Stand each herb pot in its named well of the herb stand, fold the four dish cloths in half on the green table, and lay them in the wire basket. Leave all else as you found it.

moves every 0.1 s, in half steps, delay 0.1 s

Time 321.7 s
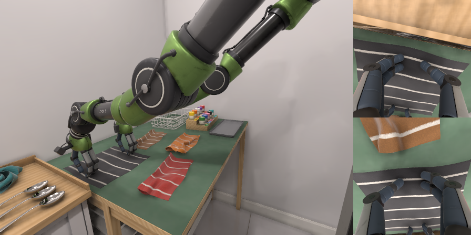C514 R438581425502600499584498445035t500474645i512526647m488525646e534503401 L411581384501600500410501543035t500526645i512475647m488475647e495503329

hold
R504502500t500504500i500496500m500496500 Lt500496501i500506500m500506500
Lt500496500i500504500
Lt500495500i500504500
Rt500504500i500495500m500496500 Lt500494500i500505500m500506500
Rt500504500m500496500 Lt500497500m500506500
Ri500499500 Lt500500499i500505500m500506499
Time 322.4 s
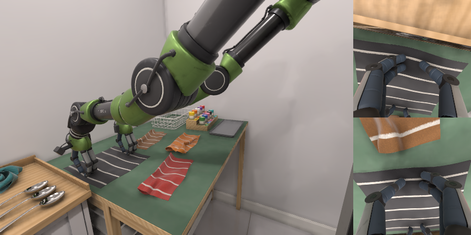C514 R438581425502600499584498445029t500478645i512526646m488521646e534503401 L411581385501600500410501543027t500523646i512479646m488480647e495503329

Rt500504500m500496500 Lt500501499i500505500m500506499
Rt500504500m500496500 Li500505500m500506500
Rt500504500 Li500505500
Rt500504500i500499500m500496500 Lt500501500i500505500m500505500
Rt500505500m500496500 Li500506500m500506500
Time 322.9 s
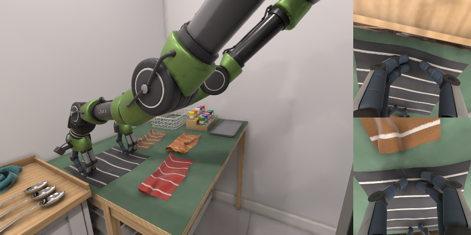C514 R438581425502600499584498445021t500483645i512526647m488516646e534503401 L411581384501600500410501543021t500524645i512485647m488489647e495503329

Rm500496500 Li500506499
Rt500505500m500496500 Li500501499m500506499
Rt500505500m500496500 Lm500506499
Rt500506500m500496500
Rt500506499m500496500 Lt500498500i500505499m500501499
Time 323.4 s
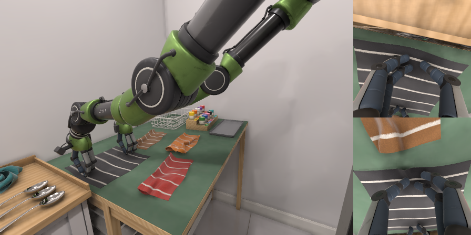C514 R438581426501600499584499445014t500487646i512526647m488510646e534503401 L411581384501600499410502543017t500525645i512485647m488497646e495503329

Rt500507499m500496500 Lt500495499i500508498m500502498
Rt500507499m500496500 Lt500493498m500503498
Rm500495500 Li500506498
Rt500502499m500495500 Li500504499
Rm500495500
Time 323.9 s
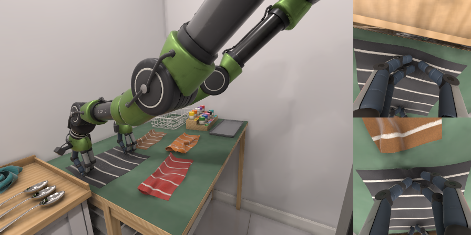C514 R437581426501600500584499445006t500492646i512526647m488505646e534503401 L411581385501600500410501543007t500520644i512492645m488500644e495503329

Rt500505498i500498499m500499499 Lt500497500m500501500
Rt500508497i500496499m500498498 Li500501500
Rt500511496i500494499m500497497 Lt500497500i500501500m500501500
Rm500496498 Lm500502500
R505502497t500507497 Li500502500
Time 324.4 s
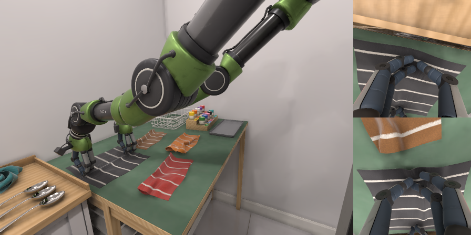C514 R438581426501600499584499445000t500495645i512522646m488503646e535503401 L411581384501600499410501543003t500518644i512495645m488502644e495503329

Lt500497500
Rt500506497m500495498 Lm500502500
Lt500496500i500502500
Lt500496499m500502500
Li500502500
Lt500496499i500502500
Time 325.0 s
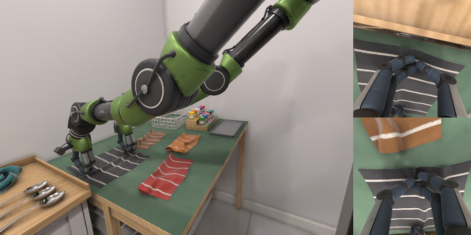C514 R438581426501600499584499445000t500496644i512520646m488503646e534503401 L411581384501600499410501543000t500516644i512498645m488504644e495503329

hold
hold
Li500501499
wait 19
R505494497t500503499m500498499 L503494498t500499500i500497501m500498500
R505488497t500490501i500504501m500510501 L503488498t500506501i500486503m500487502
R505484497t500478501i500509501m500520501 L503484498t500515502i500476503m500473503
R503480501t500474501i500511501m500525501 L503480501t500517502m500470502
R506484499t500480500m500520500 L503482501i500480501
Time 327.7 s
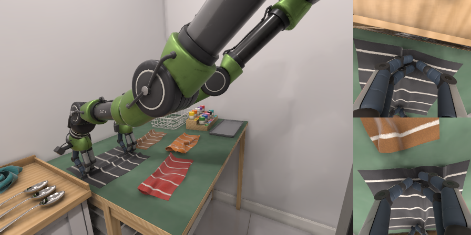C514 R438580425501600499584498445011t500488645i512523646m488511647e535504400 L411580384502600499410502543011t500520645i512489646m488494646e496504328

R508486497t500489500 L503486501t500506500m500485499
R510492496502500503500 L502490499
R511492495503500505500 Lm500496500
R511496495m500501500 L502496499
R510496494
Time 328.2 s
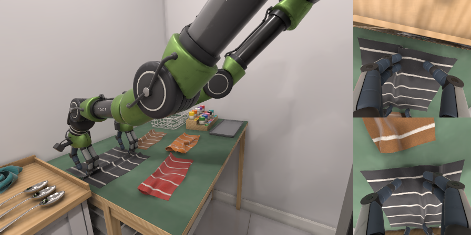C514 R439578425500600500584500445045t500468646i512531647m488530647e538507400 L411578384502600499410502543046t500532645i512470647m488470646e496504328

R508500495
R508500495 L500500500
R508502495 L500502500
R508506495 L502504499
R507508496 L502506499
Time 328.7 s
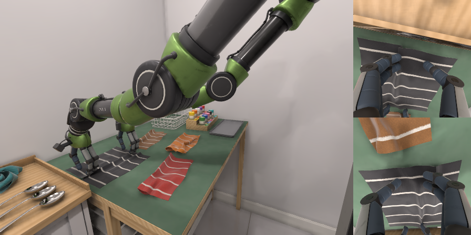C514 R440578424499600501584501445045t500468646i512531647m488530647e540509399 L411578384502600499410502543046t500532645i512469647m488469647e496504328

R506510499 L503508498
R504510500 L503512498
R503510501 L503514498
R502508499 L503514498m500497501
R500508500 L503514498
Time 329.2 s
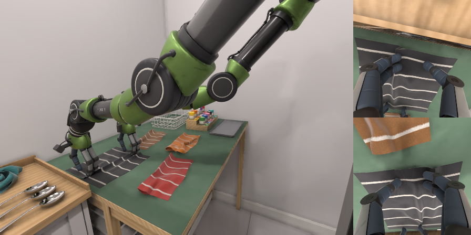C514 R441580424499600501584501445045t500468646i512531647m488530647e540509399 L411580385502600500410502543045t500532645i512469647m488471646e495503329

Lm500497500
L503504498m500499500
Lm500501500
Lm500501500
hold
hold
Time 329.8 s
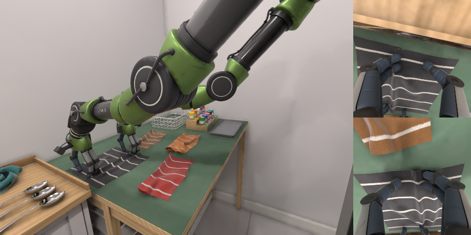C514 R441581424500600501584501445046t500468646i512531646m488531647e540508399 L411581385502600499410502543046t500532645i512469647m488469647e494502329

R502494499t500496500i500504500m500505500 L503496498t500506500i500494500m500495500
R502486499i500505500 L503488498t500507500i500493500
R502482499 L503484498t500507500i500492500
R502482499i500502500m500501500 L505482497t500503500i500495500m500498500
R501486497499500498500 L510486496t500499500i500499500
R499492498498500497500i500499500 L512490497i500502500
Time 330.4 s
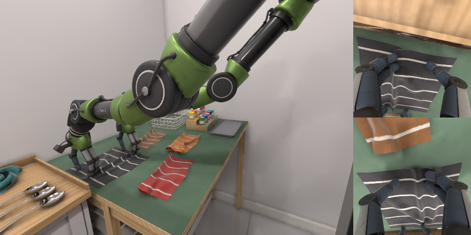C514 R441579424499600501584501445054t500465646i512535646m488535646e541509399 L411579384502600499410502543059t500539645i512462647m488464647e496504328

L514496496
R499500498 L514500496
R499502498 L511504495
R499506498 L510506496
R500510500 L506508499
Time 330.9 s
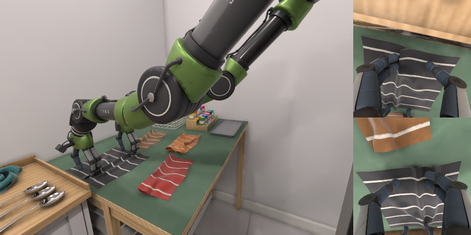C514 R440579423501600499584499445053t500465646i512535646m488535646e539508399 L413579384501600499410502543056t500537645i512464647m488464647e498506327

R502512499 L504512500
R502512499 L503510501
R503510498 L502508499
R502506499
L503502498
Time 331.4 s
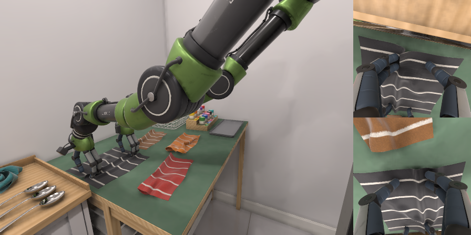C514 R440581423501600500584499445053t500465646i512535646m488535646e538507399 L414581384501600499410501543056t500537645i512464647m488464647e498506327

hold
hold
Rt500505500i500495500m500495500 Lt500495500i500505500m500505500
hold
Rt500505500 Li500505500m500505500
Rt500505500i500495500m500495500 Lt500495500i500505500m500505500
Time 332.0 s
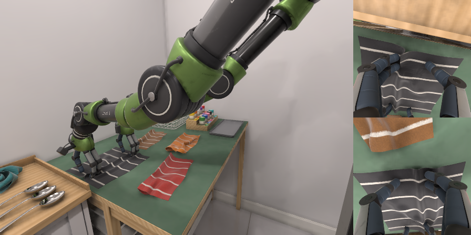C514 R440581423501600500584499445049t500467646i512533646m488533647e537506399 L414581384501600500410501543051t500536645i512467647m488468647e498506327

Rt500505500m500495500 Li500505500m500505500
Rt500505500i500495500m500495500 Lt500495500i500505500m500505500
Rt500505500m500495500 Lt500495500i500505500m500506500
Rt500505500i500495500m500495500 Lt500495500i500505500m500506500
R503502501t500506500i500495500m500495500 Lt500495500i500505500m500506500
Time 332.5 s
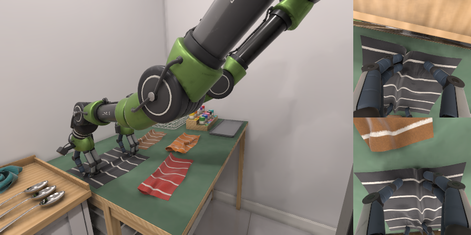C514 R440581423501600500584499445041t500472646i512531647m488530647e538506399 L414581384501600500410501543043t500533646i512473647m488473647e498506327

Rt500506500i500499500m500494500 Lt500495500i500505500m500506500
Rt500506500 Lt500499500i500505500m500506500
R503502501500500500500t500506500i500501500m500494500 Li500505500m500506500
Rt500506500m500498500 Li500505500m500506500
Rt500506500m500499499 Li500506500m500506500
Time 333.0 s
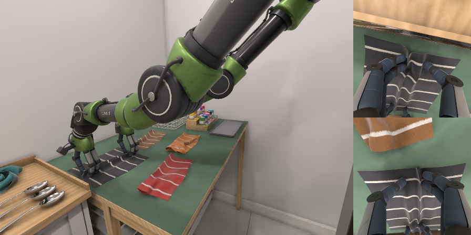C514 R440581423501600499584499445032t500480646i512530647m488528647e537506399 L414581384501600500410501543034t500531646i512480647m488481647e498506327

Rt500506500 Li500506500m500506500
Rt500506499 Li500506500m500507500
Rt500507499 Li500506500m500507499
Rt500507499 Li500506500m500503499
Li500506500
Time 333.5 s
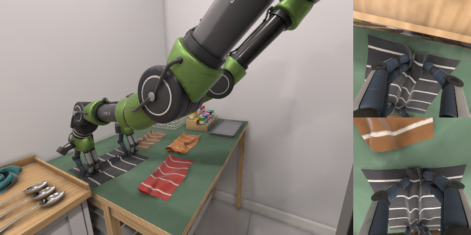C514 R440581423501600499584499445024t500488646i512530647m488527646e537506399 L414581384501600500410501543028t500532646i512487647m488486648e498506327

Rt500505500 Li500506500
Rt500504500 Li500507499
Rt500504500 Lt500497499i500504498m500504499
Rt500505500 Lt500493499i500506497m500506498
Rt500502499i500499500m500499500 Lt500490498i500508496m500508497
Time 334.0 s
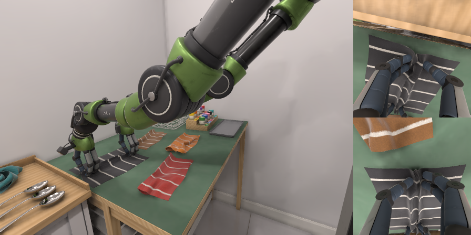C514 R440581423501600499584499445016t500495645i512530646m488527646e537506399 L414581384501600499410502543024t500531645i512492647m488489647e498506327

Rt500504498i500495500m500496500
R504502500t500507496i500492499m500493499
Ri500492499 Lt500495499i500503499m500504499
Rm500495499 Lt500496499
Ri500493499m500497499 Li500503500
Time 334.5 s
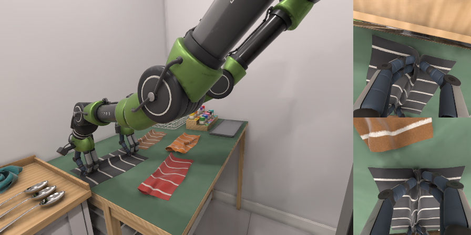C514 R440581423502600499584498445005t500502642i512527646m488522646e537506399 L414581384501600499410501543009t500523644i512499644m488495644e498506327

Lt500497500m500503500
Lt500497500
Rt500501500m500498500 Lt500496500i500503500
Lt500496499i500503499m500503499
Rt500502500 Lt500496499i500504499m500503499
Ri500495499m500497499 Lt500496499m500504499
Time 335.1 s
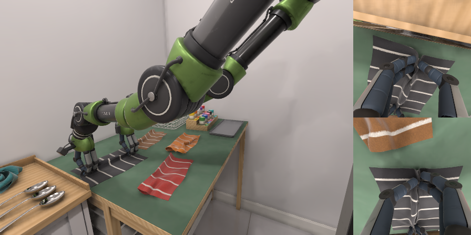C514 R440581423502600499584498445003t500503642i512525646m488520646e537506399 L414581384501600499410502543004t500520644i512501645m488498645e498506327

hold
Rt500502499i500495499
Lt500496499i500504499
hold
hold
hold
Lt500495499
hold
Li500504498
Lm500504499
hold
hold
Li500505498
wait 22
Rt500506497i500492499m500493499 Lt500490497i500508497m500507497
Rt500510494i500489497m500490497 Lt500486495i500511495m500510495
Ri500488497 Li500512494
Rt500510494m500489497 Lt500486495m500511495
hold
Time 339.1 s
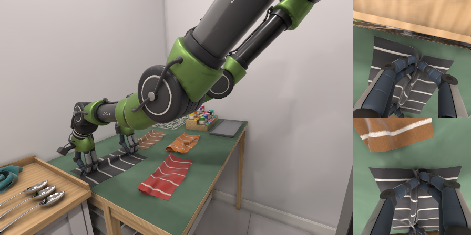C514 R440581423501600499584498445000t500504642i512522645m488520646e537506399 L414581384501600499410502543002t500519644i512501646m488500645e498506327

hold
R502498499 L502500499
R502494499 L502496499
R503492501 L502494499
R503488501t500511494 L502490499
R503484501 L503486498
R503480501 L507482496
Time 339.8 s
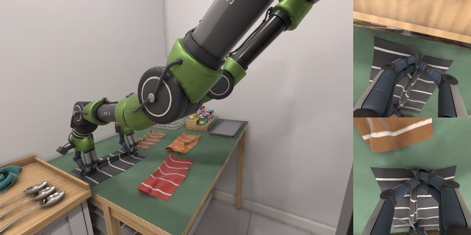C514 R440580423501600499584499445000t500504642i512521645m488520646e538507399 L414580384502600499410502543002t500519644i512501646m488500645e498507327

R504478502m500488496 L508478495
R503474505i500491498 L510474494
R503472505 L511470495
R503470505 L511470495
R503472505i500490497 L511474495
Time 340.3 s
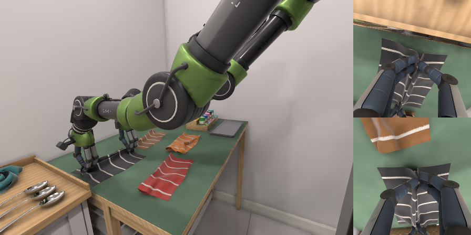C514 R440576424501600499584499445000t500504642i512520646m488520646e539508399 L415576383501600499410501543002t500519644i512501646m488500645e500509325

R502476503 L507476496
L505484497
R503492501
hold
hold
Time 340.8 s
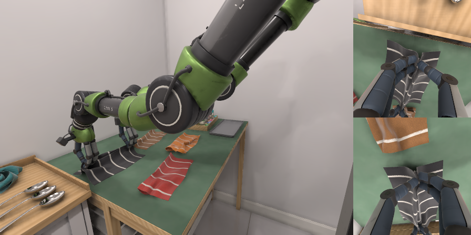C514 R440572424501600499584499445000t500504642i512520646m488520646e539508399 L416572382502600499410502543002t500519644i512501646m488500645e502510324

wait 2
R504490500 L505490497
R506480499 L511478495500498500500
R511460498499500498500 L519460493
R515446498498498497500 L526446488499496498500
R518434496 L532434487498496497500
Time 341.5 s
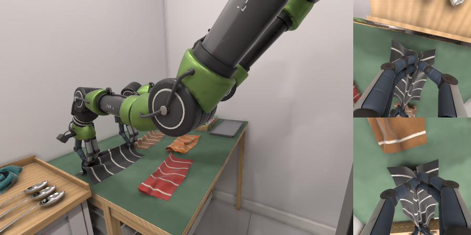C514 R441568424502600499584498445000t500504642i512520646m488520646e540509399 L418568382502600499409502542002t500519644i512501646m488500645e503511324

R522432493498498497500 L535430485497496495500
R528434492498498497500 L542434481497496495500
R536440487497498495500 L550440478497496495500
R548452482496498493500 L562452471497496495500
R558462475497498492500 L570462468496498493500
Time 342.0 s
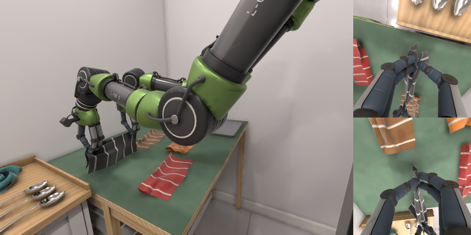C514 R447554422505600497584494447000t500504642i512520646m488520646e544512399 L428554377505600498408505539002t500519644i512501646m488500645e509516321

R566472473497498492500 L575474465496498493500
R569478471497496492500 L578480465496498493500
R569482471496496493500 L578484463496498493500
R570484468496498493500 L578484463496498493500
R570486468496498493500 L578484463496498493500
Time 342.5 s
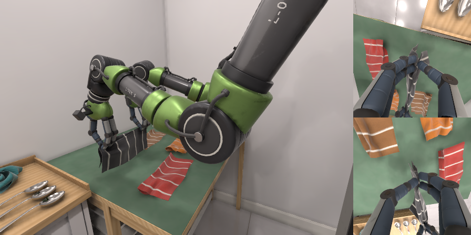C514 R460550417509599495585490448000t500504642i512520646m488521646e551517397 L442550371509600496408510538002t500519644i512501646m488500645e516521316

R571486470496498493500 L576486464496496493500
R567494472497498492500 L573496466495496492500
R561508476496498490500 L566508470494498490500
R544532487495498489500 L548532482495498489500
R522550498495498489500 L525550494495500489500
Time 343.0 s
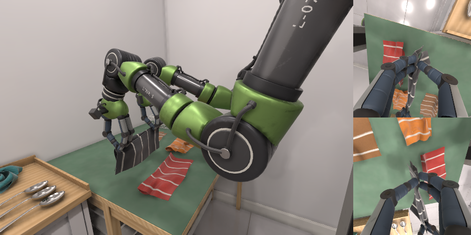C514 R473549411514599493585484450000t500504642i512520646m488521646e560522394 L457549364514599493408516536002t500519644i512501646m488500646e525525311

R496560509494500487500 L495560508494500487500
R473560517494500487500 L475562516494500487500
R458556524494500487500 L456556520494500487500
R450552526495500489500 L450552522495500489500
R448548526496500490500 L447550524496500490500
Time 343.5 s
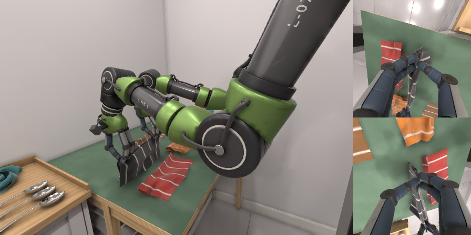C514 R471561413523597489583474451000t500504642i512520646m488521646e557520395 L455560366523597489410526535002t500519644i512501646m488500646e523524312

R446548527495500492500 L447548524495500492500
R446548527495500492500 L447548524495500492500
R446548527495500492500 L447548524495500492500
R446546527496500490500 L447546524496500490500
R446542527497500492500 L447542524496500490500
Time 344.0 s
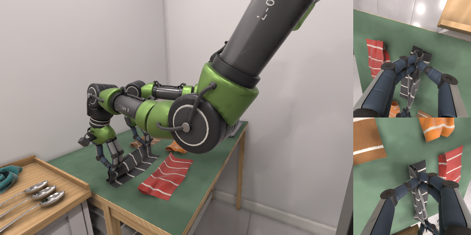C514 R459571418531594485581466452000t500504642i512520646m488521646e543511400 L444571371530594485412534534002t500519644i512501646m488500646e512518320

R448534526 L448534523
R452526525499500498500 L450528522
R461516520 L458518517
R475508516 L468512513
L481506507
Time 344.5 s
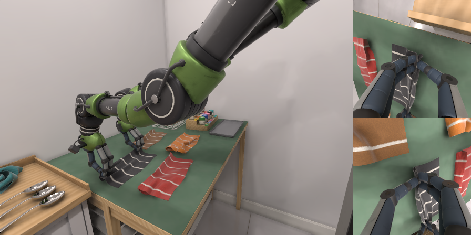C514 R449578423535592484580462453000t500504642i512520646m488521646e525492405 L434577376534593484414538533001t500519644i512501646m488500646e500507327

hold
hold
R506494499
hold
hold
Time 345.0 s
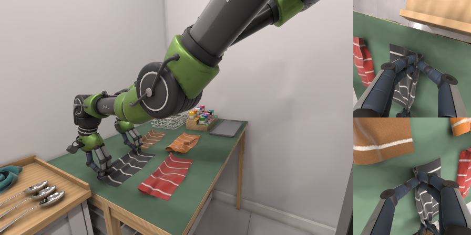C514 R447578424534593484580463453000t500504642i512520646m488521646e519481407 L432578377534593484413537533002t500519644i512501646m488500646e497505329

Rt500507495i500492497m500489496 Lt500488496i500509495m500507496
Rt500491500i500498499m500496498 Lt500497499i500494499m500493500
Rt500477503i500505501m500504500 Lt500507501i500480500m500483500
Rt500473503i500508501m500508500 Lt500511501i500475500m500478500
Rt500476502m500509501 Lt500512502i500477501m500479501
Rt500484501 Lt500507501m500485501
